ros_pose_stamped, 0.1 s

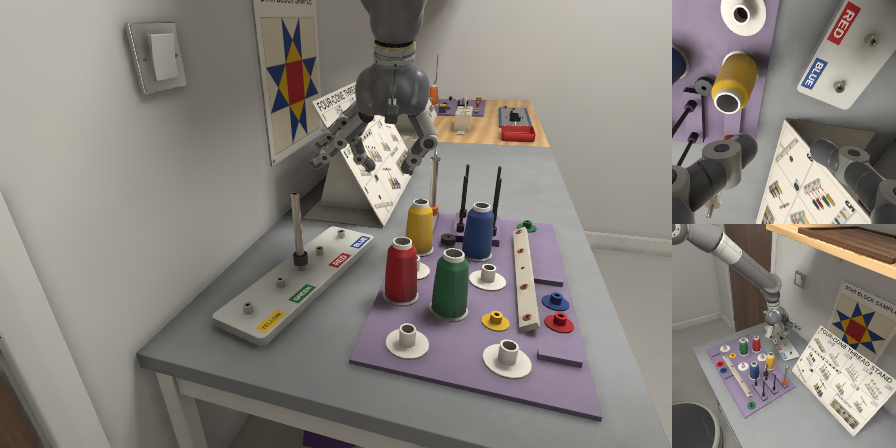R 676 -174 183, 10 -26 -96, 98 19 5, 43, tips 0 -34 176, 30 123 159, 0 32 178, -30 124 157. Base. Camera 511 503 404, 33 -83 -44, -94 -35 -4
pose: {position: {x: 0.6760, y: -0.1744, z: 0.1826}, orientation: {x: 0.635, y: 0.760, z: -0.070, w: 0.122}}
gripper: {position: 0.0434}
thumb: {thumb_x: 0.0000, thumb_y: -0.0343, thumb_z: 0.1758}
index: {index_x: 0.0303, index_y: 0.1226, index_z: 0.1589}
middle: {middle_x: 0.0000, middle_y: 0.0324, middle_z: 0.1778}
ring: {ring_x: -0.0303, ring_y: 0.1242, ring_z: 0.1573}
base: {forward: 0.0000, left: 0.0000, turn_left: 0.000}

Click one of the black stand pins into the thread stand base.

pose: {position: {x: 0.6352, y: -0.2054, z: 0.1850}, orientation: {x: 0.603, y: 0.793, z: -0.024, w: 0.086}}
thumb: {thumb_x: 0.0000, thumb_y: -0.0353, thumb_z: 0.1758}
index: {index_x: 0.0303, index_y: 0.1252, index_z: 0.1564}
middle: {middle_x: 0.0000, middle_y: 0.0325, middle_z: 0.1777}
ring: {ring_x: -0.0303, ring_y: 0.1238, ring_z: 0.1576}
